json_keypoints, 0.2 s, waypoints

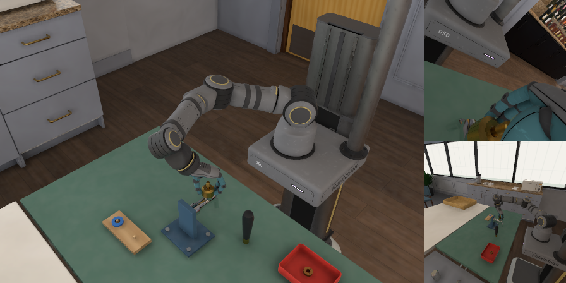R 443 -8 123, 0 0 -100, -78 63 0, 30, tips 13 15 105, 20 58 106, 5 58 106. Base. Camera 943 516 899, -54 -55 -64, -72 70 0
{"arm": {"points": [443.0, -8.2, 242.5, 462.4, -23.6, 122.4, 423.2, 7.9, 122.6], "thumb": [13.1, 15.0, 104.8], "index": [20.4, 58.0, 106.0], "middle": [5.1, 57.7, 106.0]}, "base": [0.0, 0.0, 0.000]}

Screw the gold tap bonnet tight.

{"arm": {"points": [443.8, -8.7, 243.1, 452.9, -22.8, 123.2, 435.8, 4.5, 123.0], "thumb": [15.1, 46.0, 94.8], "index": [18.4, 42.0, 101.0], "middle": [5.1, 45.7, 100.0]}, "base": [0.1, -0.2, 0.000]}
